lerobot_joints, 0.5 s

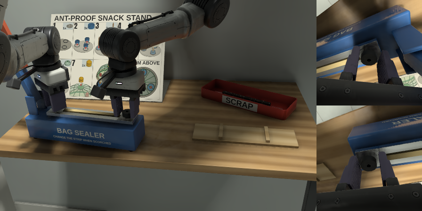R joints 20 0 -105 95 19 -89 -27, 87 110 101, 0 0 -100, 75 67 0, 34. L joints -18 31 -25 113 18 -83 133, 242 251 101, 0 0 -100, 99 17 0, 34. Torso joints 646. Base. Camera -597 407 488, 77 -44 -45, -52 -85 -5
{"right_j1.pos": 20.0, "right_j2.pos": 0.5, "right_j3.pos": -104.5, "right_j4.pos": 94.5, "right_j5.pos": 19.1, "right_j6.pos": -89.1, "right_j7.pos": -26.7, "right_grip.pos": 37, "left_j1.pos": -17.5, "left_j2.pos": 30.8, "left_j3.pos": -25.2, "left_j4.pos": 113.1, "left_j5.pos": 18.4, "left_j6.pos": -83.1, "left_j7.pos": 132.6, "left_grip.pos": 36, "t1.pos": 646.4, "forward.pos": 0.0, "left.pos": 0.0, "turn_left.pos": 0.0}

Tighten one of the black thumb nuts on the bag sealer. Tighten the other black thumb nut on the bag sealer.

{"right_j1.pos": 26.9, "right_j2.pos": -1.7, "right_j3.pos": -111.9, "right_j4.pos": 94.7, "right_j5.pos": 25.7, "right_j6.pos": -85.9, "right_j7.pos": -48.4, "right_grip.pos": 23, "left_j1.pos": -21.1, "left_j2.pos": 22.8, "left_j3.pos": -16.7, "left_j4.pos": 113.2, "left_j5.pos": 14.0, "left_j6.pos": -85.7, "left_j7.pos": 152.1, "left_grip.pos": 22, "t1.pos": 645.7, "forward.pos": 0.0, "left.pos": 0.0, "turn_left.pos": 0.0}
